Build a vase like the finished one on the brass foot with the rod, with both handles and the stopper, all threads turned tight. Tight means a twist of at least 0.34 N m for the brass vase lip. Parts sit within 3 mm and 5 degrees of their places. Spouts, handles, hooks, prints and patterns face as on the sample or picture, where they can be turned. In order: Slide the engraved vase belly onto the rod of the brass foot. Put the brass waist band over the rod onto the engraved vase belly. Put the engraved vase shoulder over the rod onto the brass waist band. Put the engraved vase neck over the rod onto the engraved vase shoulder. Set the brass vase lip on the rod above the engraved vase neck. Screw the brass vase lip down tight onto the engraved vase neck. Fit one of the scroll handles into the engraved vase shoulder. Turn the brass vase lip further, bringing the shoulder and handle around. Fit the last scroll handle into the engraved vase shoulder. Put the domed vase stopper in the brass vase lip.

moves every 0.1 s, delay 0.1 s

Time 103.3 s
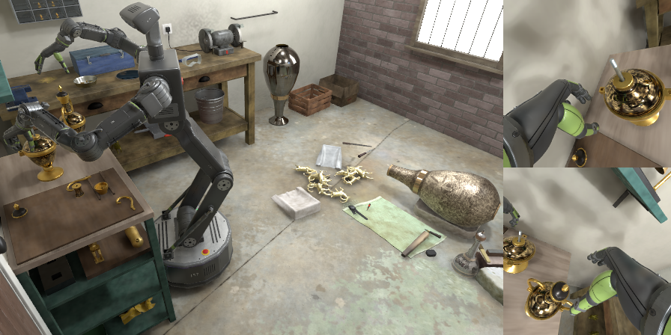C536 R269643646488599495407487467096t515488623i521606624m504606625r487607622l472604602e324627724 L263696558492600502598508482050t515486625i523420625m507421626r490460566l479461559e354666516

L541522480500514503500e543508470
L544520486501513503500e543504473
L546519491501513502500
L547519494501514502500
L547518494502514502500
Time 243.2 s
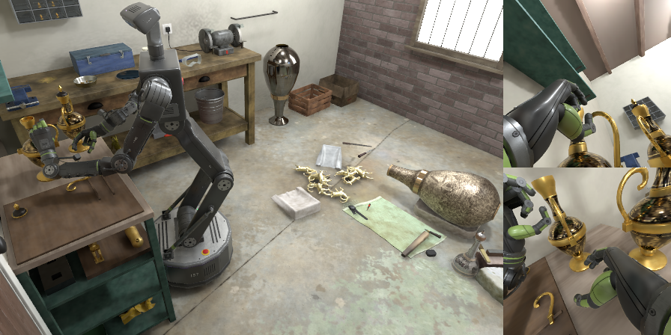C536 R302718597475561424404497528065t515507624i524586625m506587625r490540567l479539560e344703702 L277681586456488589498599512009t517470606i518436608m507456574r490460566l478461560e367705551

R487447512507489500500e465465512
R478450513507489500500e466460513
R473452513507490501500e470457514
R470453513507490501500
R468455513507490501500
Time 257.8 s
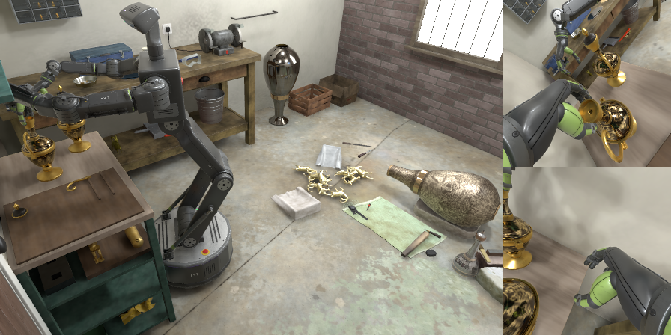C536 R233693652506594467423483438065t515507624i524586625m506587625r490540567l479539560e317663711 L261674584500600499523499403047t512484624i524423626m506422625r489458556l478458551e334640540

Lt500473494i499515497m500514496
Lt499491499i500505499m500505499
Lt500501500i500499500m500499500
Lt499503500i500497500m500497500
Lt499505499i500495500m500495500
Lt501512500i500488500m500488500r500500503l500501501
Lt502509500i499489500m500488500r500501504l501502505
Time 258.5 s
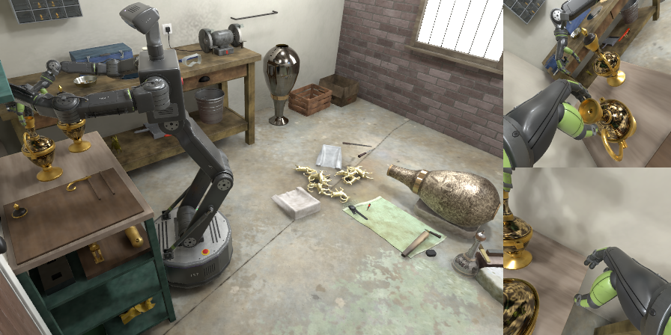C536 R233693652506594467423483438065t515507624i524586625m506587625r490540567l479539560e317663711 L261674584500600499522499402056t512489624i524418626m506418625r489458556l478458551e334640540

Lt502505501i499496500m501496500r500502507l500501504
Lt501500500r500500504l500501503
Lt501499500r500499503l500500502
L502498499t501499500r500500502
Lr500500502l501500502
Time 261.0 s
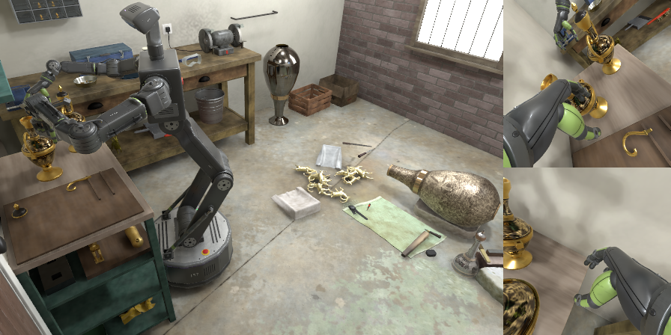C536 R233693652506594467423483438065t515507624i524586625m506587625r490540567l479539560e317663711 L289688572500600499559499419068t515496625i523410626m506416624r490460566l478461560e361650505

Lt500515499i493487498m500535457
Lm502519466
Li498497499
Lm500502493
Lm500500495
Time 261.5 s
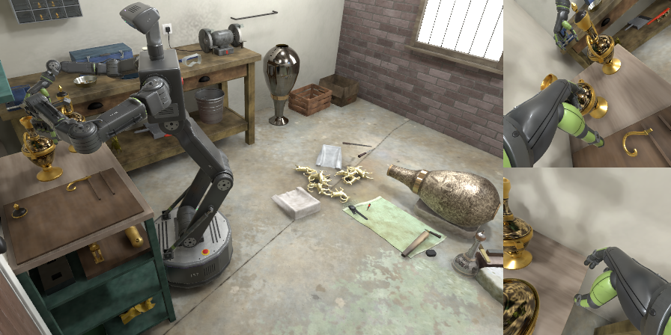C536 R233693652506594467423483438065t515507624i524586625m506587625r490540567l479539560e317663711 L289688572500600499558499419071t515512623i515395624m506457579r490460566l478461560e361650505

L502500499t500489501i500506501
L502502498500499500500t500484501i500511502
L503505497500497500500t500486499i500512501
L505507495500496500500t500490494i500513494
L506509494500496500500t501489487i500512490
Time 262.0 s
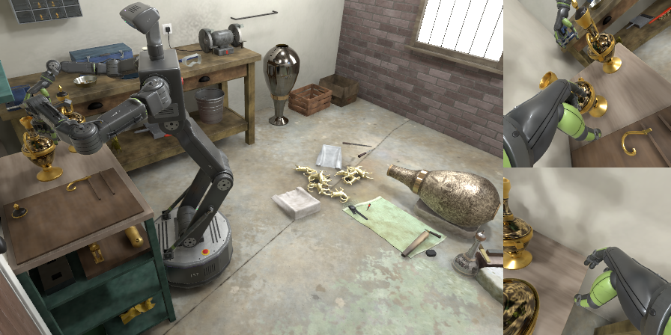C536 R233693652506594467423483438065t515507624i524586625m506587625r490540567l479539560e317663711 L290690571500600499561499420049t515496624i515407625m506457575r490460566l478461560e361651504

L506511493500495500500t501490484i501513483
L507513492500494500500t501490488i501510488
L508515491500494500500t501488494i501510493
L509516492501493500500t501490498i501510498
L508517492500492501500t501492499i501506499
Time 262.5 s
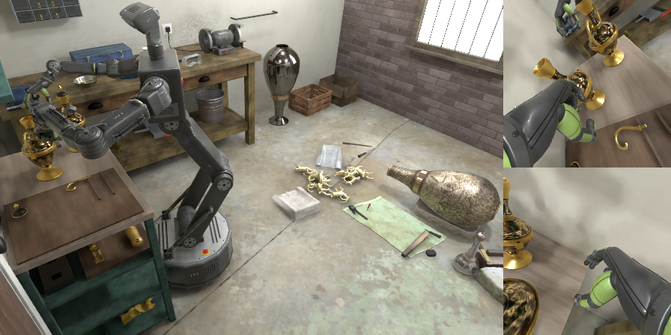C536 R233693652506594467423483438065t515507624i524586625m506587625r490540567l479539560e317663711 L293697567501600499568499427022t517479607i516426608m506457575r490460566l478461560e366653501

L507518492500493501500t500497498i501504498m500500498r500500499l501499499
L506519493500493500500t500501500i501505500m500500499r501500500l501500500
L506520494500492500500t500499500i500503500r501500500
L505519495500492500500t500495498i501510497m500500498r500500498l500500499
L505519495500493500500t500496500i500501500m500500501r499500500l500499500
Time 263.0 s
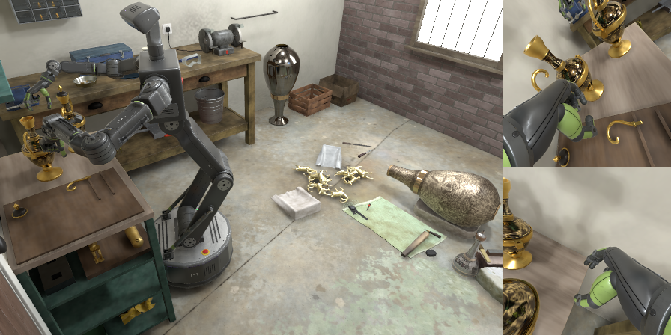C536 R233693652506594467423483438065t515507624i524586625m506587625r490540567l479539560e317663711 L296708563500600500578500438013t517474606i518435607m506457573r491460566l479461560e372657499

L504519495500493500500t500497499i500503499m500500501
L503520495500492500500t501491497i501507497m500500499r500500498l500500498e503505500
L502521495500492500500t500499500i500502500m500499500r501500500l500501500
L500519495500493500500t500502502i499496502m500500501r500500501
L500520495500493500500m500500502l500500502
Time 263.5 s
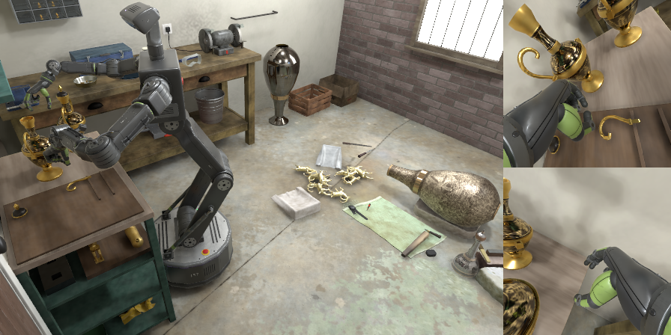C536 R233693652506594467423483438065t515507624i524586625m506587625r490540567l479539560e317663711 L297719561500600500586500449003t517467604i519441605m506457573r490460565l479461558e375661498

L499520495500492501500
L499520496500492501500
L498519496500493500500
L498519497500493500500
L499519497500493500500
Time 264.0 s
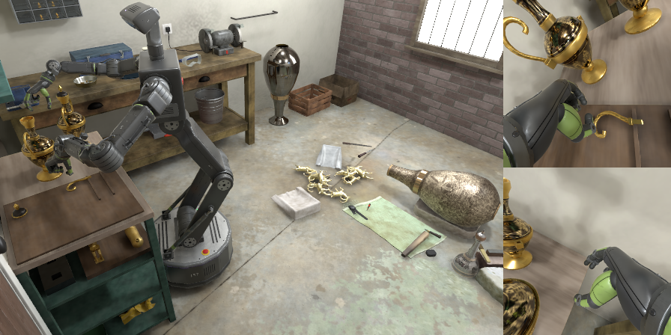C536 R233693652506594467423483438065t515507624i524586625m506587625r490540567l479539560e317663711 L295730558500600500592500462009t517470607i518435608m506457574r490460566l478461560e376667500

L500517498499493500500
L501515499499494500500
L501513500
L501510499
hold
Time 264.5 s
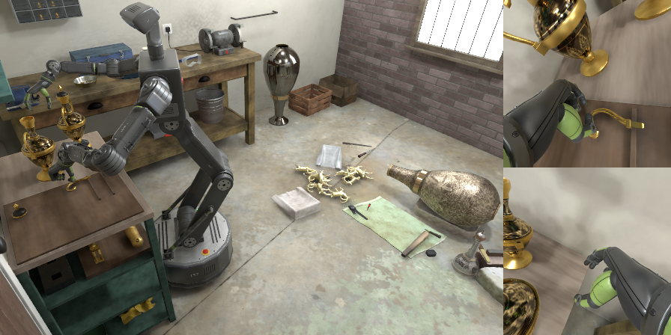C536 R233693652506594467423483438065t515507624i524586625m506587625r490540567l479539560e317663711 L295738558501600500595499470009t517470607i518435608m506457574r490460566l478461560e376672502

hold
L501499500
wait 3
L500498501
hold
hold
L501500500
L501505500
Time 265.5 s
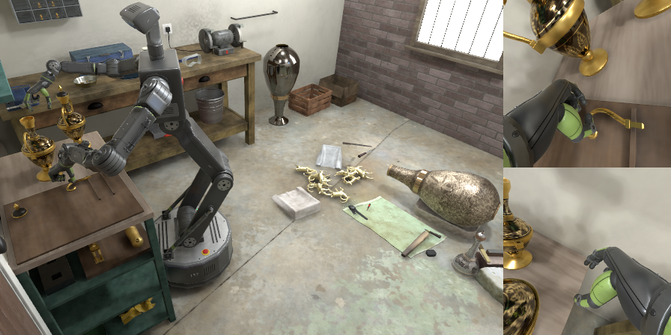C536 R233693652506594467423483438065t515507624i524586625m506587625r490540567l479539560e317663711 L295739558501600499595499470009t517470607i518435608m506457574r490460566l478461560e376673503

L501510500501500501500
L501511500
L501509500
L501508500
L501508500
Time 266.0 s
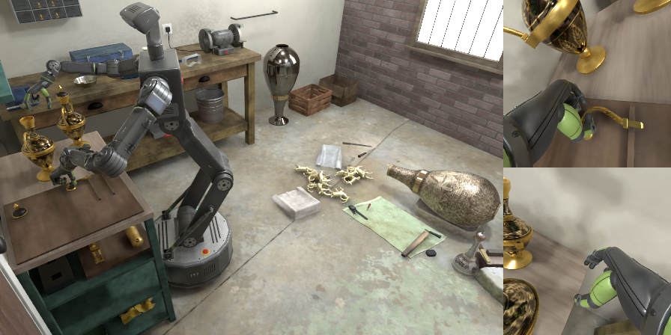C536 R233693652506594467423483438065t515507624i524586625m506587625r490540567l479539560e317663711 L295744558500600500595500470009t517470607i518435608m506457574r490460566l478461560e377675504

L501506500
hold
hold
Lt500495500i501505501
hold
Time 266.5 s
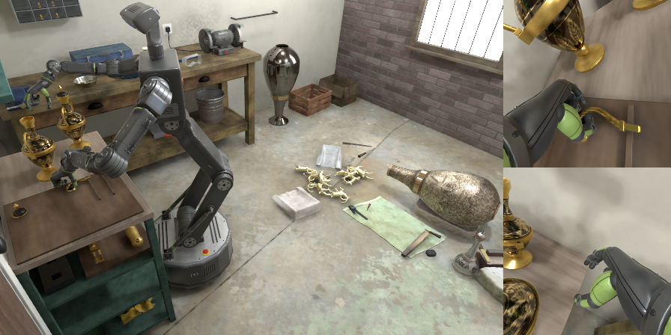C536 R233693652506594467423483438065t515507624i524586625m506587625r490540567l479539560e317663711 L295746558500600500595500470009t518470606i518435607m506457574r490460566l478461560e376676504

hold
Lt500502500i500505500
Li500505500
Li500505500
Li501505500
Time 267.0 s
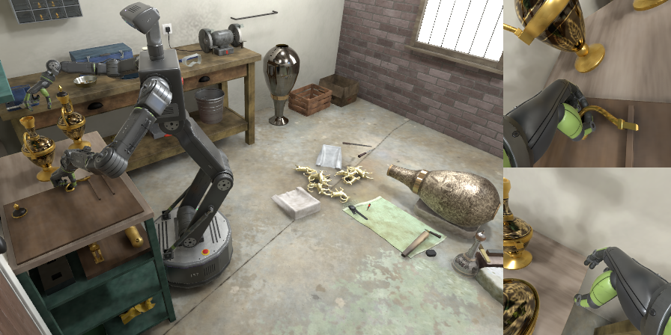C536 R233693652506594467423483438065t515507624i524586625m506587625r490540567l479539560e317663711 L295746558500600500595501470003t518468607i518443608m506457574r490460566l478461560e376676504

Li501505500
Lt501496498i501503498l501500499
Lt502486493i502510492m500500497r500500497l501500498
Lt503478487i504517486l501500497
Lt502478486i504519485m500500497r500500497
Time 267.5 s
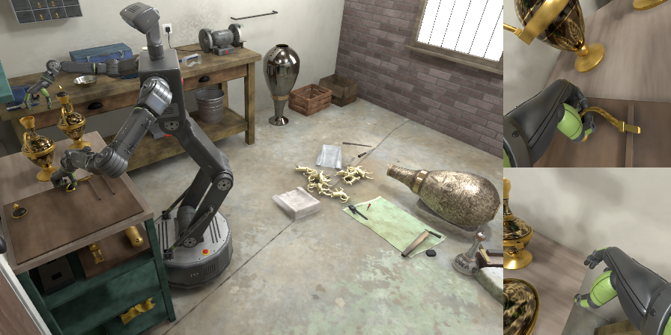C536 R233693652506594467423483438065t515507624i524586625m506587625r490540567l479539560e317663711 L295746558500600500595500470000t518467606i520447607m506457574r490460566l479461559e376676504

L501498499t503478487i505521485m500500497r500500497l501500497
L501494499m500500497r500500497
L500489500m500500497r500500497l500500498
L500483500i505521483m500500497r500500497l500500498
L501480500
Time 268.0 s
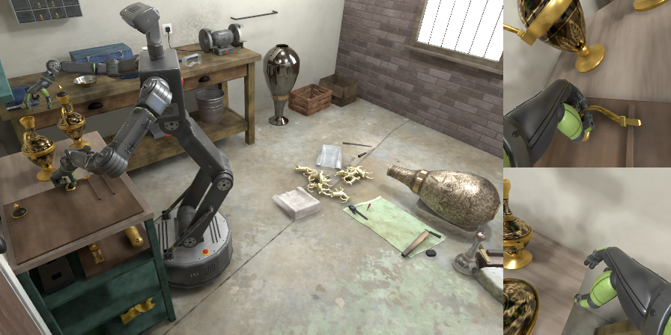C536 R233693652506594467423483438065t515507624i524586625m506587625r490540567l479539560e317663711 L295745558500600500595500470000t518465606i519447607m506457569r490460561l479461555e377676504

L501485500t503478486m500500497r500499497l500499498e497491497
hold
hold
Lm500499498r500499499l500499499
L501497501
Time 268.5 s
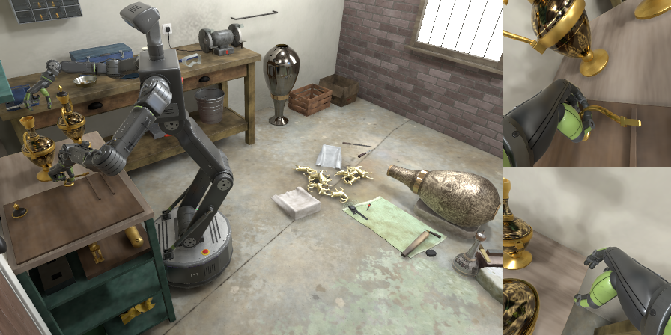C536 R233693652506594467423483438065t515507624i524586625m506587625r490540567l479539560e317663711 L295739558500600500595500470000t518465606i519447607m506457565r490459557l478460552e376673502

L501488504497501502500
L501479509494503506500m500499499r500499499l500499499
L502474516492504509500
L503473522490505512500
L500473526489506514500
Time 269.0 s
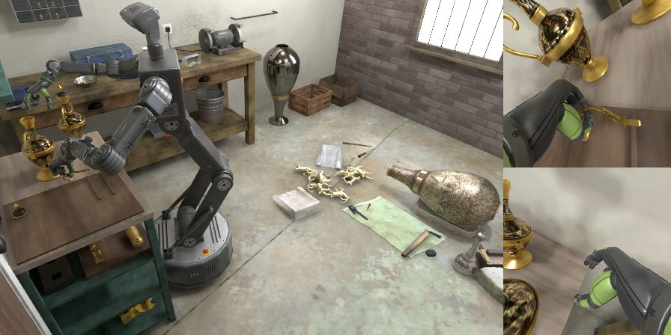C536 R233693652506594467423483438065t515507624i524586625m506587625r490540567l479539560e317663711 L294732561492599493594506467000t518465606i519447607m506455563r490458556l478458551e376672502

L497473527489507515500
L495473526489507515500
L494474524489506514500
L493474524490506515500e483503513
L492475524491507515500
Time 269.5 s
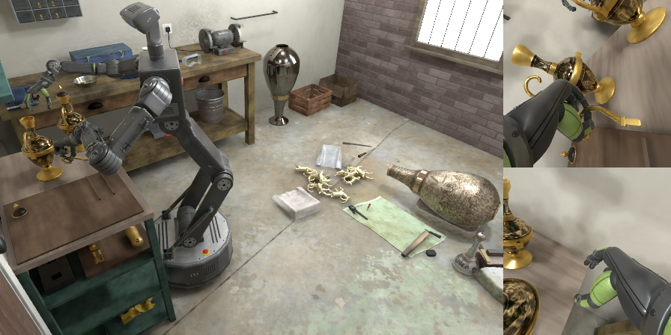C536 R233693652506594467423483438065t515507624i524586625m506587625r490540567l479539560e317663711 L291718575464590477586522453000t518465606i519447607m506455563r490458556l478458551e370676508

L491475524491507516500
L491475523491506516500
L491476522491506516500
L490476522492506516500
L489476522492507517500e487500513
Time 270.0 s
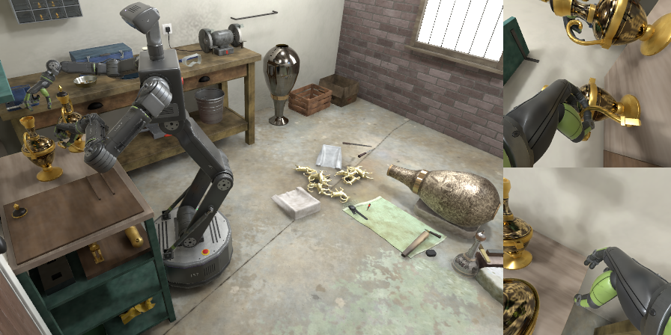C536 R233693652506594467423483438065t515507624i524586625m506587625r490540567l479539560e317663711 L285704587437571469571536439000t518465606i519447607m506455563r490458556l478458551e362678515

L489476522493507517500e487499512
L488477521493506517500e488500512
L486478520494506517500
L485478520494507517500
L484479519494507517500
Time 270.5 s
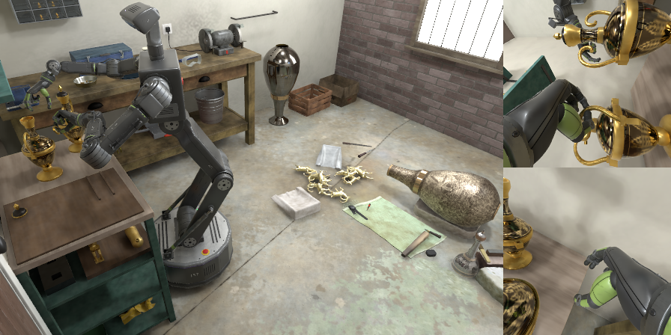C536 R233693652506594467423483438065t515507624i524586625m506587625r490540567l479539560e317663711 L277691599415543470549547427000t518465606i519447607m506455563r490458556l478458551e356678522

L481480517495506517500
L477482515496506517500e490499513
L473486512496507518500e490499513
L470490507496507518500e491501514
L470497500497506516500e493502514
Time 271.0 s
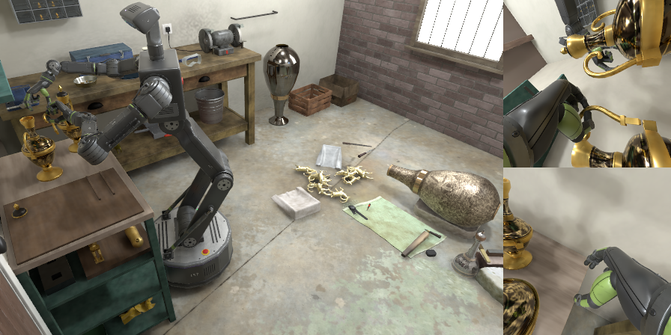C536 R233693652506594467423483438065t515507624i524586625m506587625r490540567l479539560e317663711 L264680609403511478524552418000t518465606i519447607m506455563r490458556l478458551e351678529

L473501496498505513500e493500513
L485503496498503508500
L496500498
R502498499
hold
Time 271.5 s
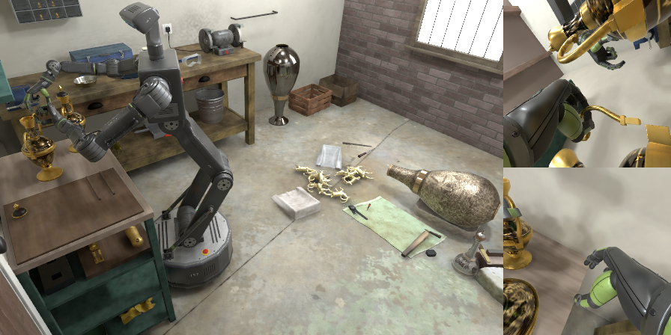C536 R233693652506594467423483438065t515507624i524586625m506587625r490540567l479539560e317663711 L253680609401491485508551414000t518465606i519447607m506455563r490458556l478458551e348679534

hold
hold
hold
L502498498
hold
hold
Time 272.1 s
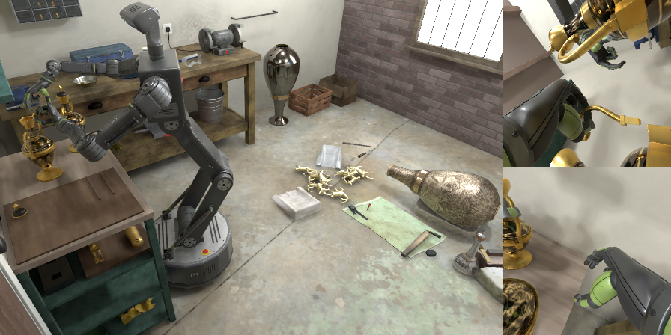C536 R233693652506594467423483438065t515507624i524586625m506587625r490540567l479539560e317663711 L253680609401491485508551415000t518465606i519447607m506455563r490458556l478458551e348679534

hold
L502500497500500499500
L502501495499499499500
L502501493499499499500
L503500494499499498500
L503499496
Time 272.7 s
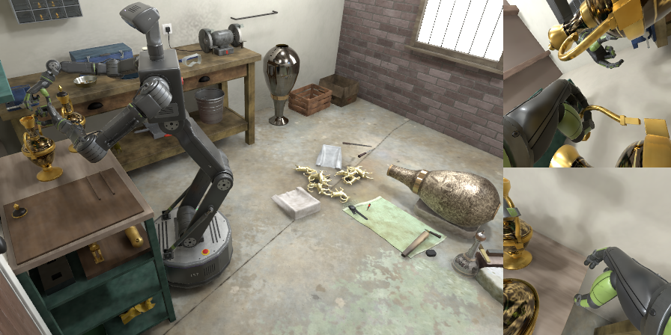C536 R233693652506594467423483438065t515507624i524586625m506587625r490540567l479539560e317663711 L253681607401492485510550414000t518465606i519447607m506455563r490458556l478458551e349679532

hold
hold
hold
L501500499500500501500
L500501499
L501503499i505522482r499499500
